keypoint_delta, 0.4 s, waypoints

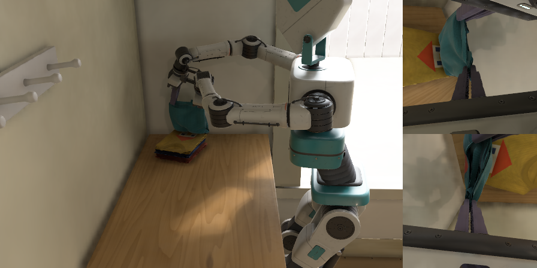R -156 672 1916, -24 90 36, -39 25 -89, 5. L -31 674 1859, -7 67 74, 28 -70 66, 6. Base. Camera 887, -2 40 92, 100 4 0

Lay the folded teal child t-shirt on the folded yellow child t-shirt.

R469593413478503475481496482 L464585411489520482490510485
